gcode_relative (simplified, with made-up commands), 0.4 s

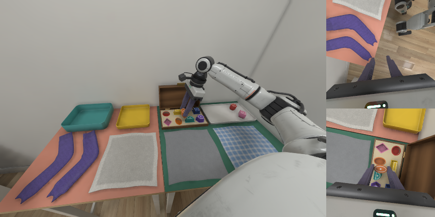R 479 -381 875, 12 18 -98, 91 -40 3, 48. L 400 300 934, 0 0 -100, -100 0 0, 44. Base. Head -31 39. Camera 143 -44 1272, 66 -40 -64, -51 -86 0

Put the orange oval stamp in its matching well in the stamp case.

T1 G91 G1 X5.8 Y21.6 Z-24.7 A6.6 B-1.2 C-0.8 S38.6
